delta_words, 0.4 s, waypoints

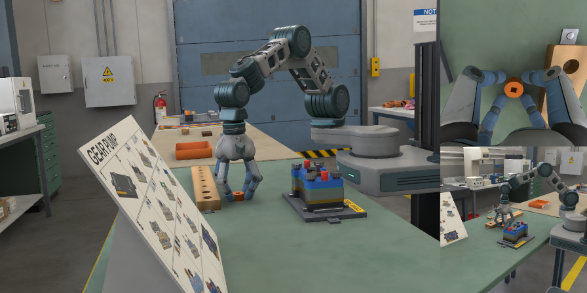R 29 307 1129, 0 100 0, -78 0 63, 46, tips 0 -32 157, 32 0 157, 0 32 157, -33 0 157. Base. Camera 1177, -1 16 99, 100 6 0

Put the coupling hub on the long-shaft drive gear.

R right 0 tipaway 0 close 8t500504500i495500500m500496500r505500500 B500500500
